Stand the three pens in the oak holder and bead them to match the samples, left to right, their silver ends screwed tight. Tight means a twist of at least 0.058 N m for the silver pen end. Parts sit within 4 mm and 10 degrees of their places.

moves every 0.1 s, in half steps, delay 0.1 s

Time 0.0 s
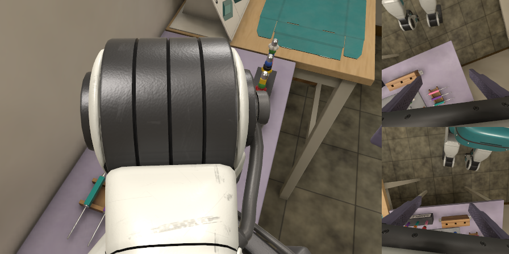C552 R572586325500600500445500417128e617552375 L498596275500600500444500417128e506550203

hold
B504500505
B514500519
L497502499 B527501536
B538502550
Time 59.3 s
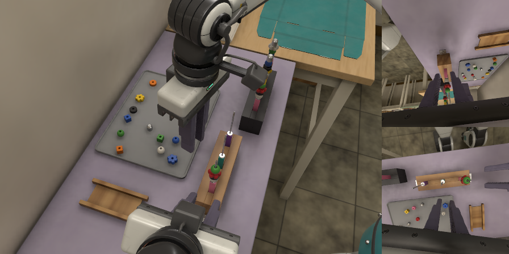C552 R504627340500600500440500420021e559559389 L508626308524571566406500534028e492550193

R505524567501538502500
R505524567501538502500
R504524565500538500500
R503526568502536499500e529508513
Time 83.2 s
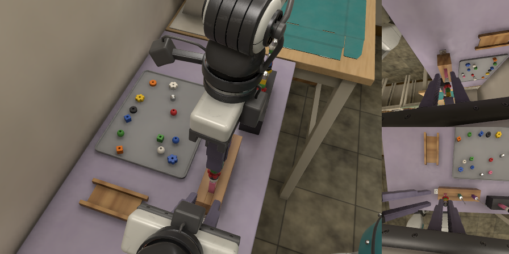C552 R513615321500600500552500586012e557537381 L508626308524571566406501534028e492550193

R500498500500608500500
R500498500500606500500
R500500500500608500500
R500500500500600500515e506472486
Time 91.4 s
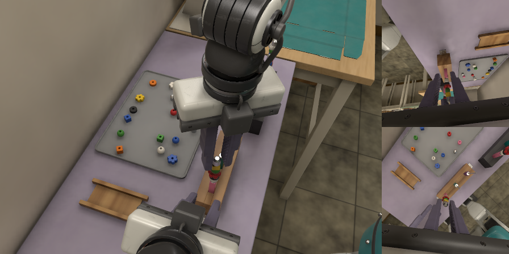C552 R513614320500600500594500535021e558533379 L508626308524571566406500534028e492550194

R500500500500394500500e496518507
R500500500500396500500
R500500500500396500500
R500502500500394500500
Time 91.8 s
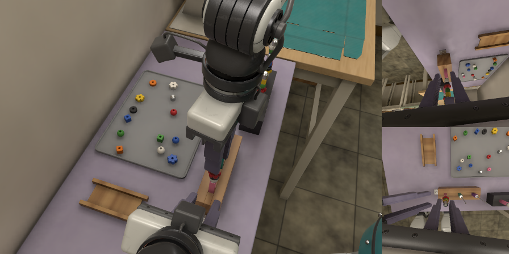C552 R513614320500600500540500592021e557538381 L509626308524571566406500534028e492550194

R500500500500394500500e495516504
R500500500500396500500
R500500500500396500500
R500500500500394500500e497512503
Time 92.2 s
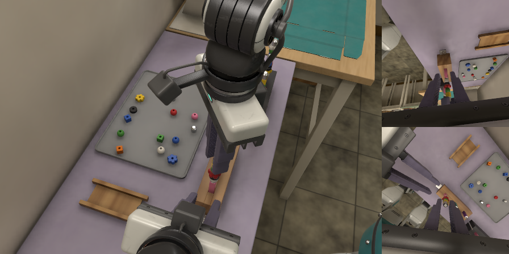C552 R513614320500600500461500592021e556542382 L508626308524571566406500534028e492550194

R500500500500394500500
R500500500500396500500
R500502500500396500500
R500500500500396500500
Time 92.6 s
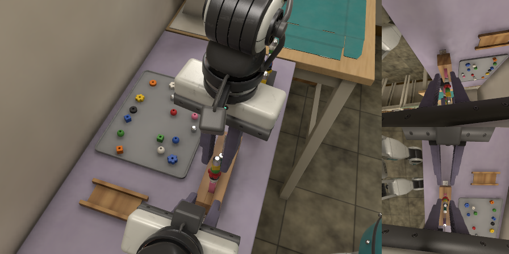C552 R513614320500600500407500536021e555546383 L508626308524571566406500534028e492550193

R500500500500394500500e496510499
R500500500502394499500
R500500500502396499500
R500500500500396500500
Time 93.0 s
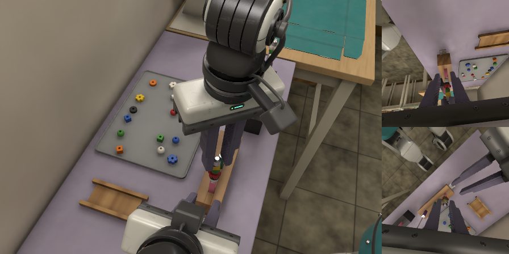C552 R513614320500600500409500458021e554549383 L508626308524571566406500534028e492550194

R501500502499394498500e499512502
R500500500500394500500
R499500498500396500500
R500500500502396499500
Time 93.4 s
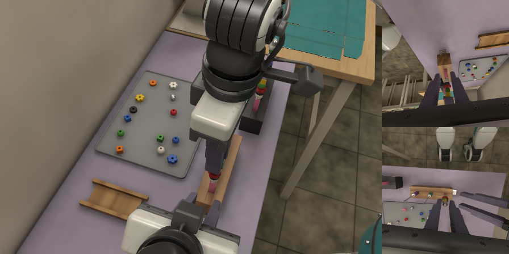C552 R513614320500600500468499405021e553552384 L508626308524571566406500534028e492550194

R498500501502402499500e496506499
R500502500500438500500
hold
hold
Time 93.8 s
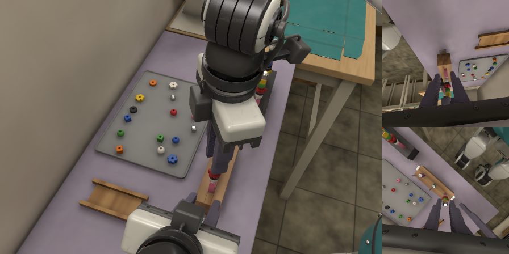C552 R513615320500600500524500403021e552554384 L508626308524571566406500534028e492550193

R500498500500500500486
hold
hold
hold
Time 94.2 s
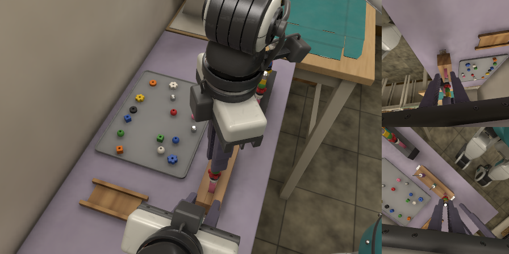C552 R513614320500600500525500403012e552554384 L508626308524571566406500534028e492550193

hold
hold
R500500500500546500500
R500500500500590500500
R500500500500604500500
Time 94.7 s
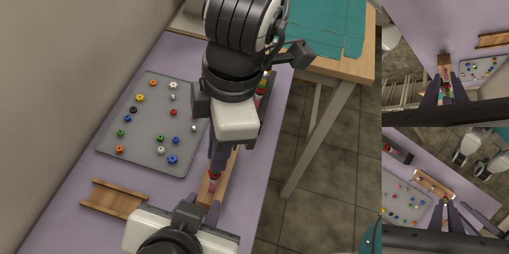C552 R513614320500600500501500400012e553554384 L508626308524571566406500534028e492550194

R500500500500604500500e504484499
R500500500500604500500
R500500500500606500500
R500500500500606500500e503484497
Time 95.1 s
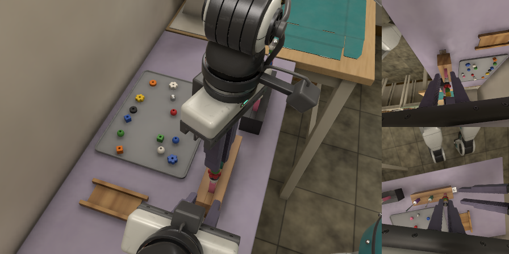C552 R513614320500600500436500423012e553551384 L508626308524571566406500534028e492550194

R500500500500606500500
R500500500500604500500
R500500500498604501500e506484498
R500500500499606502500
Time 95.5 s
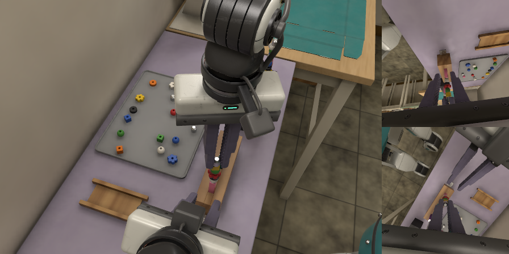C552 R513614320500600500400500503012e554548383 L508626308524571566406501534028e492550194

R500500500500606500500
R500500500500604500500e505482494
R500500500500604500500
R500500500501606502500
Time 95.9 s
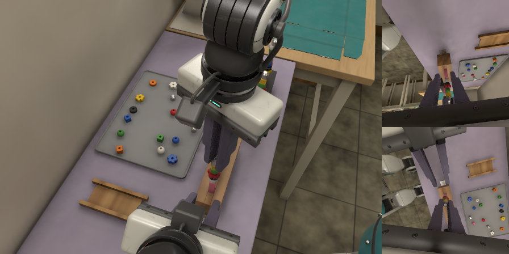C552 R513614321500600500433500574012e555544382 L508626308524571566406501534028e492550194

R500500500500606500500
R500500500500604500500e505480494
R500500500500604500500
R500500500501606502500
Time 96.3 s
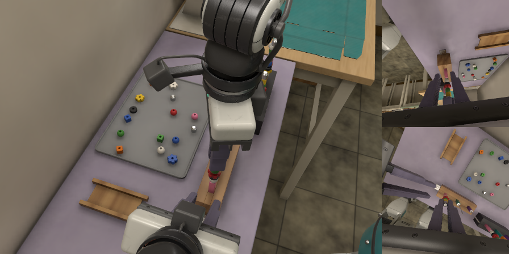C552 R513614321500600500506500600012e556541382 L508626308524571566406500534028e492550193

R500500500501606502500e506478492
R500500500500606500500
R500500500500606500500
R500500500500606500500e505476490
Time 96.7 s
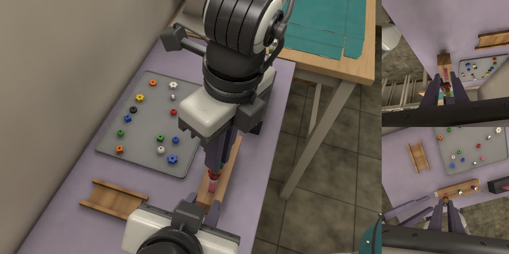C552 R513614320500600500577500564012e557536380 L508626308524571566406500534028e492550193

R500500500500606500500
R500500500500606500500
R500500500500598500500
R500500500500562500500
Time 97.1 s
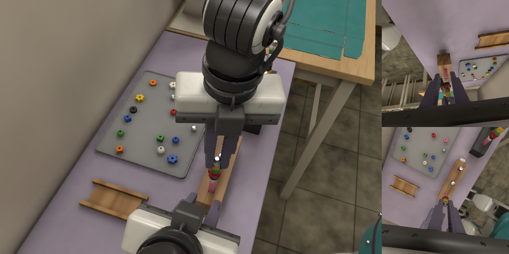C552 R513614320500600500600500490013e558532378 L508626308524571566406500534028e492550194

hold
hold
R500500500500500500504
R500500500500500500515
R500500500500500500509
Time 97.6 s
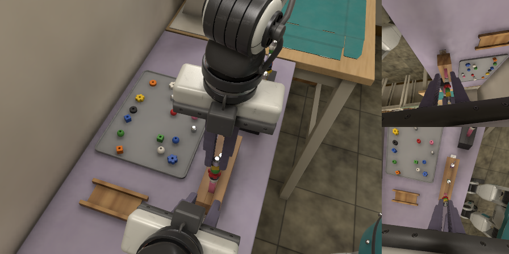C552 R513614320500600500596500473012e559530377 L508626308524571566406501534028e492550194

hold
hold
hold
hold
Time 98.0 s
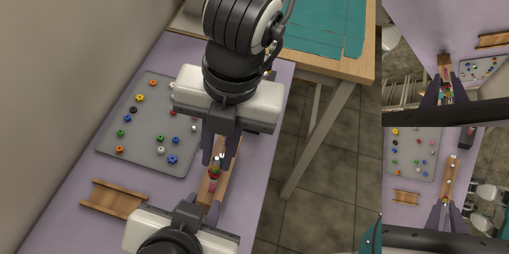C552 R513614320500600500596500473021e559530377 L508626308524571566406500534028e492550194

R500498500500498500500
R500490500500484500500
R498480501500464500500
R489476505501434502500e504504505
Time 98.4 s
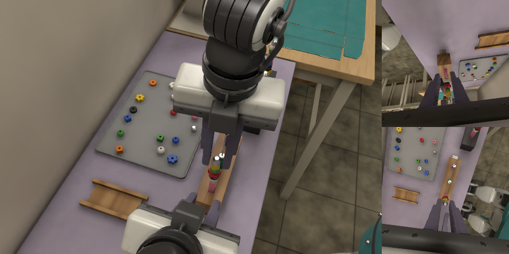C552 R513613320500600500598500482021e559530378 L508626308524571566406500534028e492550194

R481478512501410502500e500512508
R470496519501398502500e493526512
R464516521501394502500e487534512
R462526521501392504500e484536511
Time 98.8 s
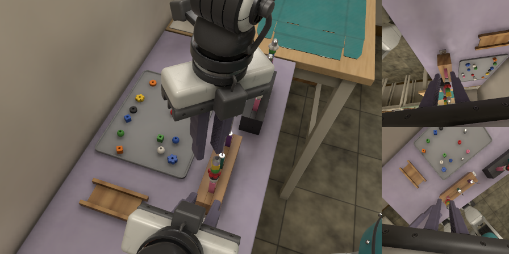C552 R508610324498600500588501548021e559533379 L509626308524571566406500534028e492550194

R464526521503392503500e486536510
R466526520503392503500e488534508
R466524520503392503500e490530507
R466522520504392505500e491528507
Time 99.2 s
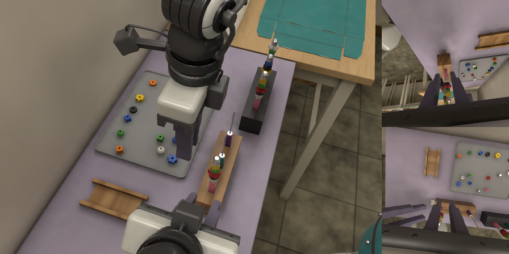C552 R500616328497600499524501597021e555541381 L508626308524571566406500534028e492550194

R466524520504392505500e491528505
R468524520506392505500e490526503
R468522518506392505500e492524502
R468522518506392505500e492526502
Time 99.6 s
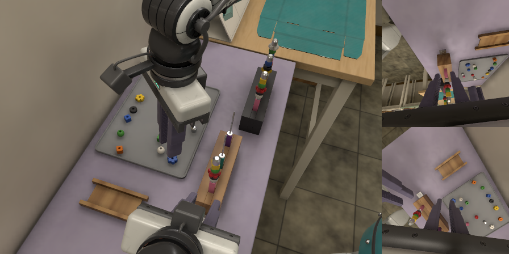C552 R493621332495600499445498583021e553547382 L508626308524571566406500534028e492550194

R468524518507392504500e492526502
R468524520507392504500e491518498
R466522520507392504500
R466524520507392504500
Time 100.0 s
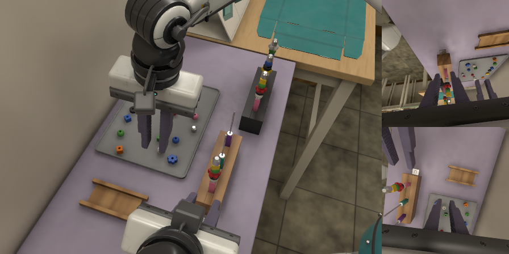C552 R485627337493600499402493516021e551553382 L508626308524571566406500534028e492550194

R466524520507392504500
R466524520510392505500
R464524521510392505500
R464526521510392505500e487514491
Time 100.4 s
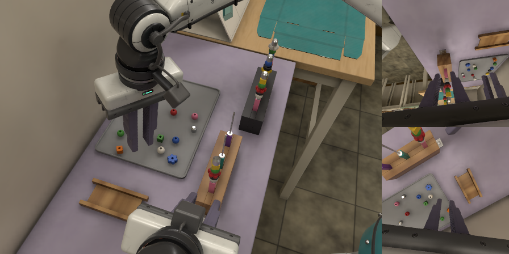C552 R478632341491600498422492438021e548558381 L508626308524571566406500534028e492550194

R462528521512394505500
R461528524512396505500
R460526522510402505500
R468522520507428504500
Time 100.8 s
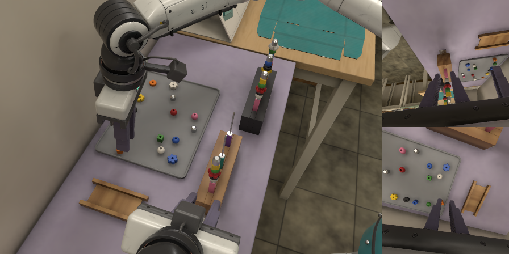C552 R469638346489599498490497401021e545562379 L508626308524571566406500534028e492550194

R477518515505456503500
R488510508503480503500
hold
hold
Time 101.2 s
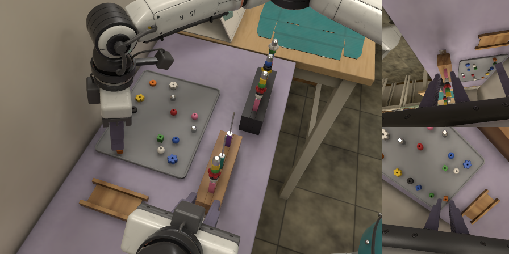C552 R465641348488599497520500402021e543565377 L508626308524571566406500534028e492550194

hold
hold
R498514501
R498530501500498500500
R500536500
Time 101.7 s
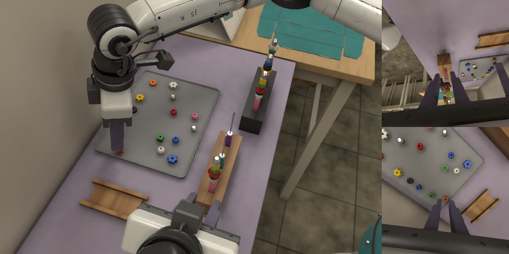C552 R465642349488599497519500402021e543566377 L509626308524571566406500534028e492550194

R499530498
R499518498
hold
hold
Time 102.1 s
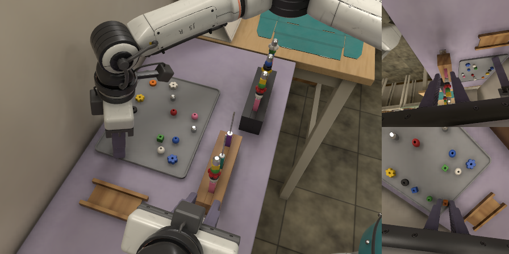C552 R465649348488599497520500402021e542569377 L508626308524571566406500534028e492550193

R500500500500500500479
hold
hold
hold
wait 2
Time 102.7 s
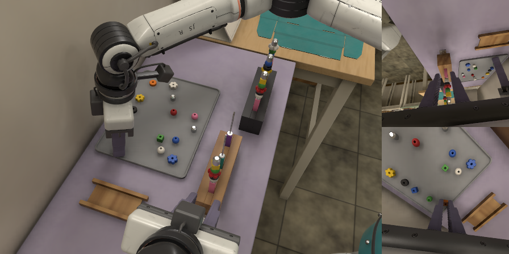C552 R465649348488599497520500402012e542569377 L508626308524571566406500534028e492550193

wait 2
R500484500
R504468499
R524448495500506500500
R544438487500514500500
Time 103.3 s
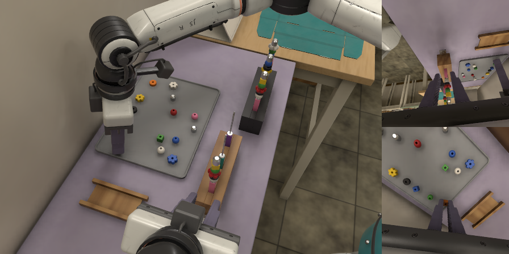C552 R465645348488599497520500402012e543567377 L508626308524571566406500534028e492550193

R562434482499518498500e535454527
R575440478499520498500e539456528
R581444479499522498500e544464529
R581442479499524498500e540470524
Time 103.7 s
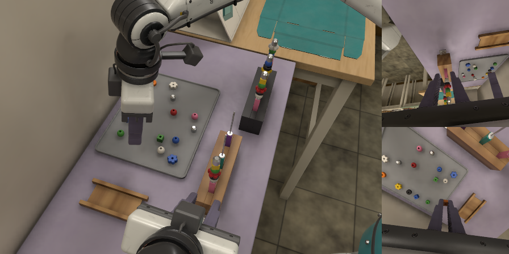C552 R478632345487599499508500400012e551558384 L508626308524571566406501534028e492551193

R581442477499524496500
R581444477499524496500
R581444477499524498500
R581442477499522498500
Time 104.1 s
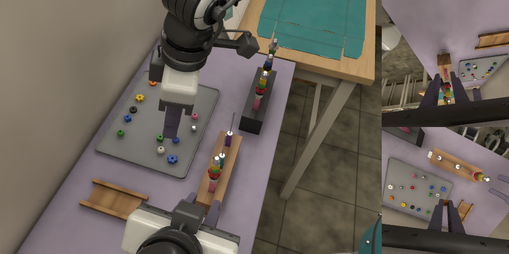C552 R495619340487599502489500401012e560552389 L508626308524571566406501534028e492550193

R579444477499520498500
R571450480499518498500
R554462485499512498500e521476502
R535476490499506496500
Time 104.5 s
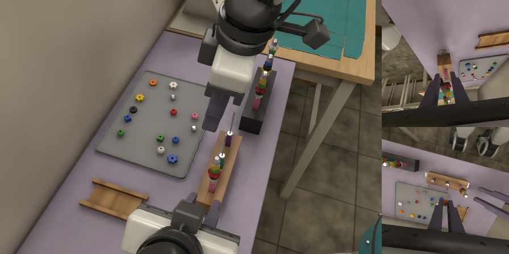C552 R510608335487599503476500403012e568547391 L509626308524571566406501534028e492550193

R517488495
hold
hold
hold
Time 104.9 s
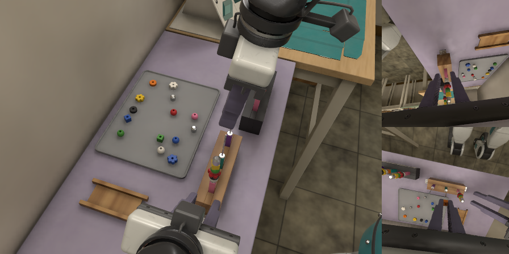C552 R517603334489599503472500404012e570545391 L508626308524571566406500534028e492550193

R500516500
R500530500
R498538501
R500538500
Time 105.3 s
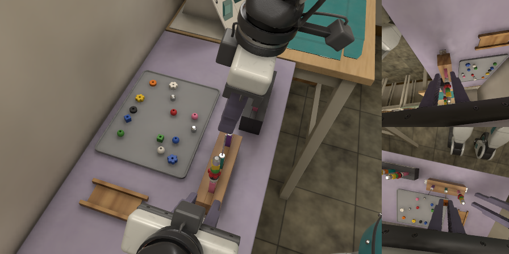C552 R517608334489599503472500404012e569546392 L508626308524571566406500534028e492550194

R500536500
R500538500
R500552500
R499564498e495520504
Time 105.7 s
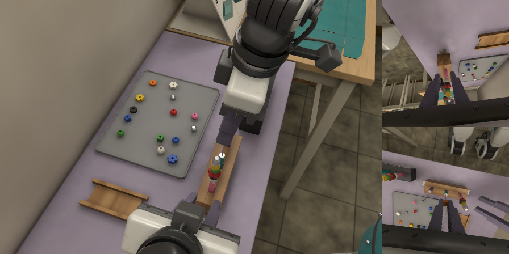C552 R517617334489599503472500404012e568550392 L508626308524571566406500534028e492550194

R500556500
R502540499
R502520499
hold
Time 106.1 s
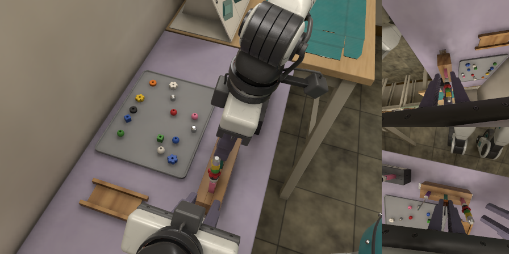C552 R517627334489599504472500404012e567554393 L508626308524571566406500534028e492550194

R500500500
hold
R500500500500500500514
R500500500500500500509
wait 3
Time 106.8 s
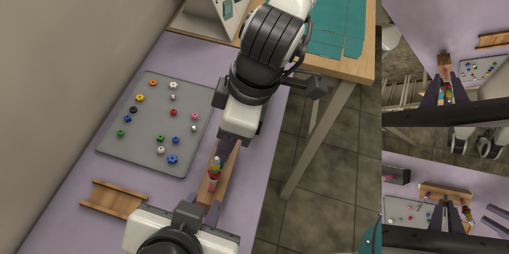C552 R517628333489599503472500404012e567554393 L508626308524571566406500534028e492550194

hold
R496500501
R481500506
R463500511500502500503
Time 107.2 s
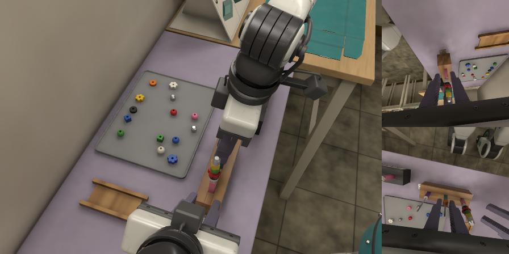C552 R517628334489599503472500404021e567554393 L508626308524571566406500534028e492550194

R447506519498512499500
R439516526497524497500
R443524527496532495500
R451528526494536495500e475508486
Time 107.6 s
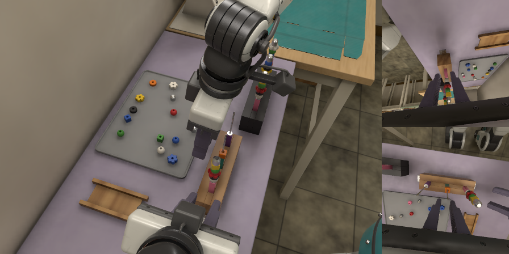C552 R506629338491600503463499407024e563556391 L508626308524571566406500534028e492550194

R458532527494538495500
R458532527496538495500
R458532529498538494500
R460532528498534494500
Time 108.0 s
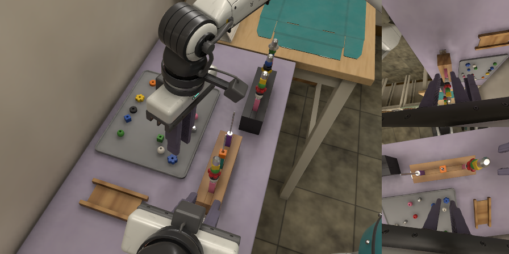C552 R496636343496600501438499422024e557559388 L509626308524571566406500534028e492550194

R467526522499524496500
R473518516499516498500
R486510508
hold
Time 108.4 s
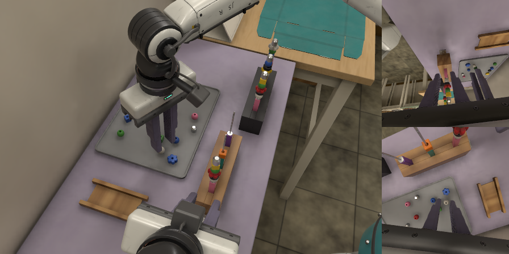C552 R489642348501600500424501435024e552562385 L508626308524571566406500534028e492550194

hold
hold
R498514499
R496530499
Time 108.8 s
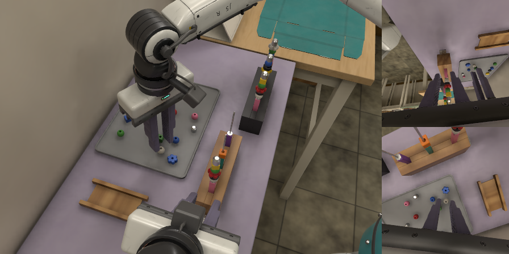C552 R488642349500600500423501436024e552562385 L508626308524571566406500534028e492550194

R498536499
R500530500
R500518500
hold
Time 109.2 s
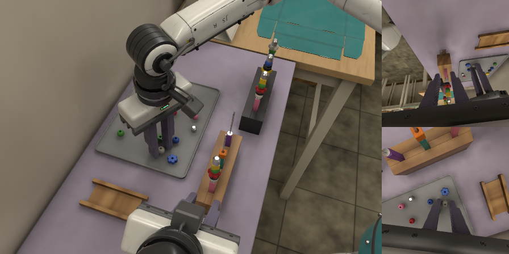C552 R488649349500600500423501436024e551565385 L508626308524571566406500534028e492550193

hold
R501500502500500500476
hold
R500500500
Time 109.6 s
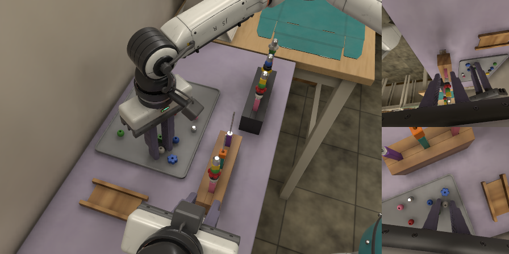C552 R488650349500600500423500436024e551566385 L508626308524571566406500534028e492550193

hold
hold
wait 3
R500482500
R506460498500498500500
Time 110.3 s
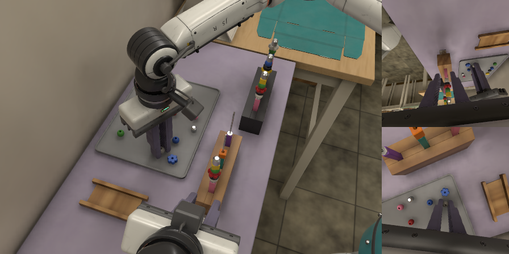C552 R488650349500600500423500436014e551566385 L508626308524571566406500534028e492550193

R522436490500488500500
R541420478500478500500e527460515
R556414471500470500500e534456517
R563416467499466498500e534462515
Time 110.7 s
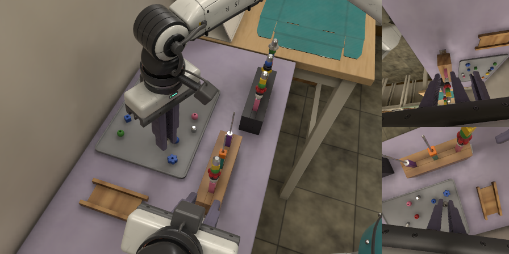C552 R492637346499600500429500429014e555559387 L508626308524571566406501534028e492550194

R567418466499464498500e530464510
R567418466499464498500
R565418467499466498500
R562424470499470496500
